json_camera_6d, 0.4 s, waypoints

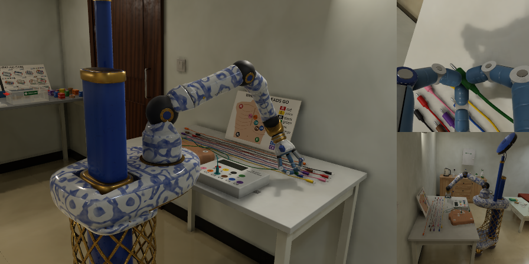R 416 175 1472, 39 90 -17, -58 39 71, 9, tips 0 -11 130, 13 6 132, -12 5 132. Base. Camera 614, 3 -96 -28
{"arm": {"position": [0.416, 0.175, 1.472], "rotation": [-0.709, 0.185, -0.681, -0.584, 0.386, 0.714], "gripper": 0.009, "thumb": [0.000, -0.011, 0.130], "index": [0.013, 0.006, 0.132], "middle": [-0.012, 0.005, 0.132]}, "base": [0.000, 0.000, 0.000]}

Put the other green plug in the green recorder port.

{"arm": {"position": [0.407, 0.168, 1.469], "rotation": [-0.710, 0.182, -0.680, -0.601, 0.346, 0.720], "gripper": 0.000, "thumb": [0.000, -0.010, 0.130], "index": [0.006, 0.004, 0.128], "middle": [-0.005, 0.004, 0.128]}, "base": [0.000, -0.001, 0.000]}
